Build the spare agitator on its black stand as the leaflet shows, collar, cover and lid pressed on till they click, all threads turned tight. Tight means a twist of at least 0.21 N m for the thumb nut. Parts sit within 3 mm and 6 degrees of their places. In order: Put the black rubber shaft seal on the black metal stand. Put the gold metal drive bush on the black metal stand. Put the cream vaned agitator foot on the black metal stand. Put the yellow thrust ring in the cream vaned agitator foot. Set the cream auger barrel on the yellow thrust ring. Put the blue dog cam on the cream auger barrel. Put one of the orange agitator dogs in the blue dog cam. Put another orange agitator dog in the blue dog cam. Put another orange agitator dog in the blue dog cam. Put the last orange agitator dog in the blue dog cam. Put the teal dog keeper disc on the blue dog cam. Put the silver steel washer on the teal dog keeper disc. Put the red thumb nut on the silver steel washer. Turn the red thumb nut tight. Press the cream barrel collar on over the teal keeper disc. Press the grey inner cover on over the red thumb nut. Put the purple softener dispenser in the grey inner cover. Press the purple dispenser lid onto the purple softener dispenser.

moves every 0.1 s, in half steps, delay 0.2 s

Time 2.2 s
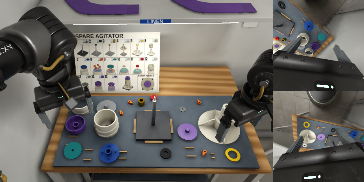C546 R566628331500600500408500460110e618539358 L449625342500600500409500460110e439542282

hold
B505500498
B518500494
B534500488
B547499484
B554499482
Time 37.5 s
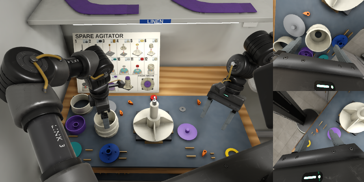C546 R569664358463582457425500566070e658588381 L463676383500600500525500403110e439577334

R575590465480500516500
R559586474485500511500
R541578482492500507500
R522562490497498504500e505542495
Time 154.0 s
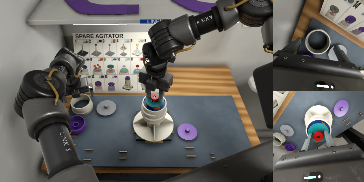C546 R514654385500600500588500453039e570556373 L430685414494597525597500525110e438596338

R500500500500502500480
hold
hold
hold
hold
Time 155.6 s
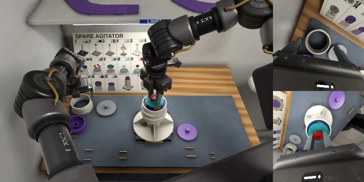C546 R513654385500600500565500424029e571558375 L430685414494597525597500525110e438596338

hold
R500500500500502500512
hold
hold
R500500500500502500500
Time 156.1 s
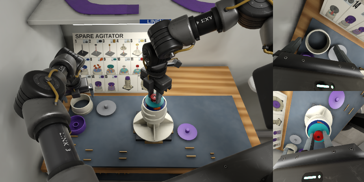C546 R514654385500600500564500423041e571558375 L430685414494597525597500525110e438596338

hold
hold
R500480498 L500514500
R504460499500498500500 L500530500
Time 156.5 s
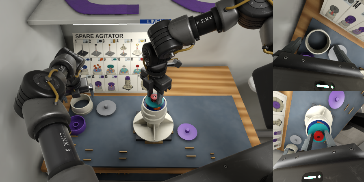C546 R513654385500600500563500423041e571558375 L430685414494597525597500525110e438596338

R525442505500484500500 L500544500
R550442513500468500500 L500548500
R574462518500450500500e568452496 L502542500
R584488518500438500497 L502532500
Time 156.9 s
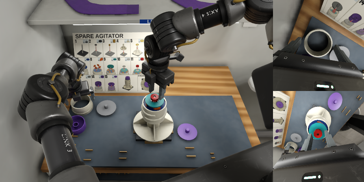C546 R518645386500600500571500430041e576551373 L429692414494597525597500525110e440602339

R584508518500434500500 L500516500
R576516516500432500500 L500508498500500500472
R570520515500432500500e559506521
R567524514500432498500e558518526
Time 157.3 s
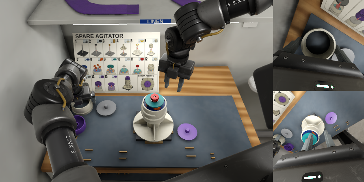C546 R534645389500600500594501466038e590546374 L430697414494597525597500525110e440605339

R565528514500434498500e559530531
R563532513500434500500e557530528 L500500500
R563538513500432500500e557538530
R560544515500432500500e553540528
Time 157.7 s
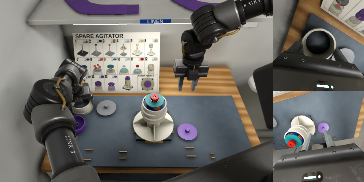C546 R547650392500600500599500512038e602551380 L430697414494597525597500525093e440605339

R557554512500434500500e548546526
R549560510500440500500e541554527
R539566508500448498500e529554527
R527566506500460500500e519560526
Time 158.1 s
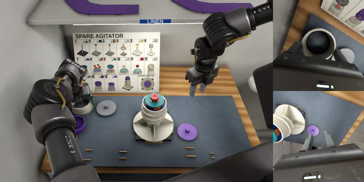C546 R558660394500600500584500554038e612560385 L430697414494597525597500525093e440605339

R516556503500476500500e514556523
R506542501500490500500e507546518
R500524500
hold
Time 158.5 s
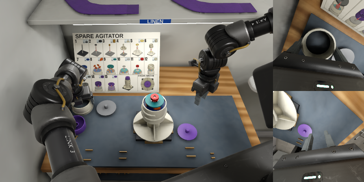C546 R562671395500600500572500570038e615569389 L430697414494597525597500525093e440605339

R500500500
hold
hold
L500480500
L504456499
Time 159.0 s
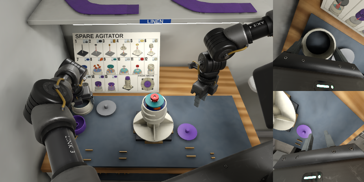C546 R562673395500600500572500570038e615572390 L430697414494597525597500525093e440605339

L526432491
L553424481
L577420473500500500500
L584422469
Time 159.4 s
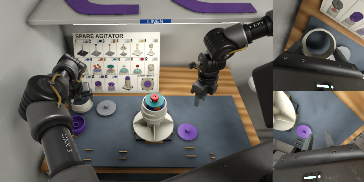C546 R562673396500600500572500570038e615572390 L431690414493597525597500525093e438599338

L591424468
L591426468
L593428466
L595428467
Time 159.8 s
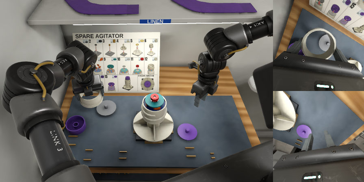C546 R562673395500600500572500570038e615572390 L447674408493596526597500525093e436586335

L597430467
L597432467
L597434465
L599434466e553442503
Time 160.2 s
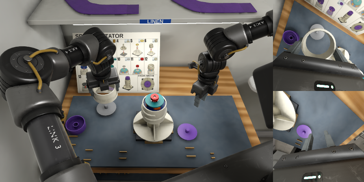C546 R562673395500600500572500570038e615572390 L466660402493596526597500525093e440575334

L599436466e561434501
L602440464e566438499
L604446463e570442498
L604458463e576446498
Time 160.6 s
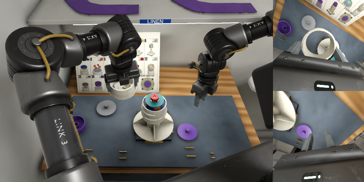C546 R562673395500600500572500570038e615572390 L488645394493596526597500525093e452561335

L601486466e572468507
L592518468e564498517
L559552480
L524568491
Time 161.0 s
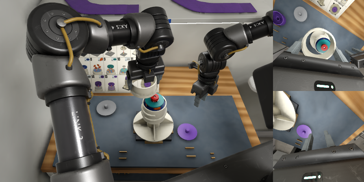C546 R562673395500600500572500570038e615572390 L508639387493596525597500525093e467555336

L502566498
L498548500
L498526500
hold
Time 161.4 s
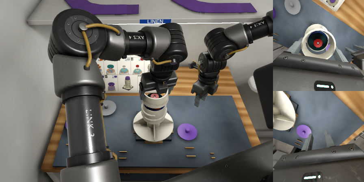C546 R562673396500600500572500570038e615572390 L514650385494597525597500525093e469561340

hold
L500498500
hold
hold
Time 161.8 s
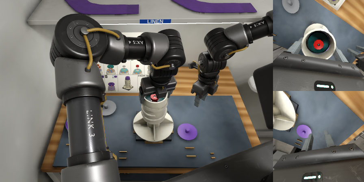C546 R562673395500600500572500570038e615572390 L514653385494597525597500525093e468563341

hold
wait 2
L500502500
L500506502
L500508502
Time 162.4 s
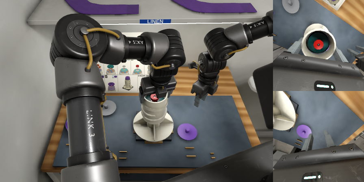C546 R562673395500600500572500570038e615572390 L513653385494597525597500525093e469563341

L500510500
L500510500
L500512498
L500516500
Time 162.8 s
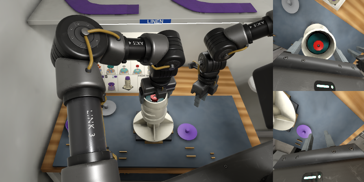C546 R562673395500600500572500570038e615572390 L513655385494597525597500525093e469564341

L500522502
L500526502
L500530500
L500536500
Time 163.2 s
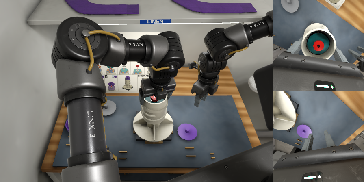C546 R562673395500600500572500570038e615572390 L514656385494597525597500525093e469565342

L500542500
hold
L500540500
L500530500
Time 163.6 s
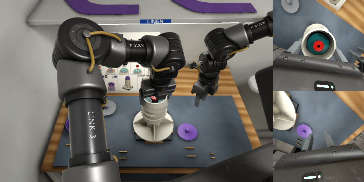C546 R562673395500600500572500570038e615572390 L514656386493596526597500525093e469565342

L500518500
L500508500
L500500498
L500498498
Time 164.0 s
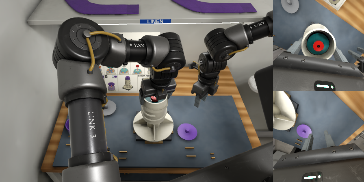C546 R562673395500600500572500570038e615572390 L514656386493596526597500525093e469565342

hold
hold
hold
hold
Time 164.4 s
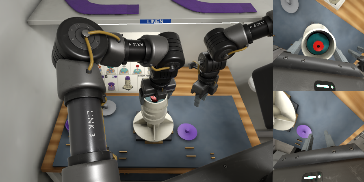C546 R562673395500600500572500570038e615572390 L514656386494597525597500525093e469565342

L500490500
L500480500
L500482500
hold
hold
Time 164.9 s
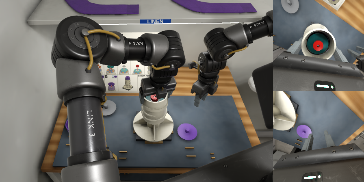C546 R562673395500600500572500570038e615572390 L514654386494597525597500525093e469563341

hold
hold
hold
hold
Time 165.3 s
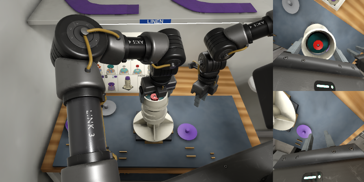C546 R562673395500600500572500570038e615572390 L514653386494597525597500525093e469563341

L500500498508500502500
L498500498514500503500e503490496
L500498498512500502500
hold
hold
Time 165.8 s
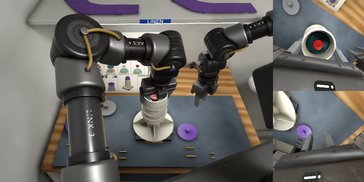C546 R562673395500600500572500570038e615572390 L514653386493595530597500525093e469563341

hold
hold
hold
hold
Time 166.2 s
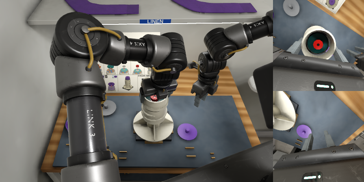C546 R562673395500600500572500570038e615572390 L514653386492595532597500525093e469562340

L498506498
L498510500
L498512500
L500510500
L500512500
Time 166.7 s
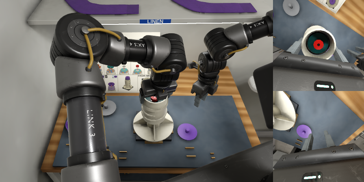C546 R562673395500600500572500570038e615572390 L513654385492595531597500525093e469563341

L500514498
L500522500
L500530500
L500538500
